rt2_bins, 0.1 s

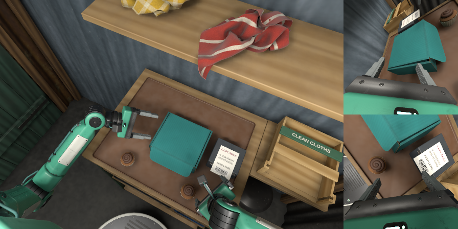R 450 -160 100, 40 22 -89, 89 -33 32, 110. L 543 143 132, 48 -77 -42, -69 -4 -72, 84. Base. Camera 266 -96 901, 42 22 -88, 50 -87 1

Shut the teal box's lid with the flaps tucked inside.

0 124 131 129 141 139 128 0 128 128 128 128 125 128 61 128 128 128
